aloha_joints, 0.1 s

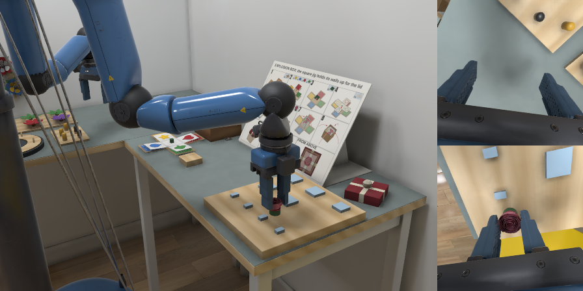R joints 61 4 98 0 -101 45, 268 -549 82, 0 -1 -100, 96 -26 0, 32. L joints 29 -4 115 0 -111 -15, 361 373 128, 0 0 -100, -25 97 0, 94. Torso joints 752. Base. Camera -368 -1041 533, 64 67 -37, 71 -70 -3
[0.513, -0.066, 2.006, 0.001, -1.942, -0.256, 1.00, 1.056, 0.068, 1.710, -0.002, -1.771, 0.781, 0.34, 0.752, 0.000, 0.000, 0.000]

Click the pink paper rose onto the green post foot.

[0.514, -0.066, 2.005, 0.001, -1.942, -0.257, 1.00, 0.943, -0.021, 1.841, -0.002, -1.817, 0.894, 0.28, 0.752, 0.000, 0.000, 0.000]
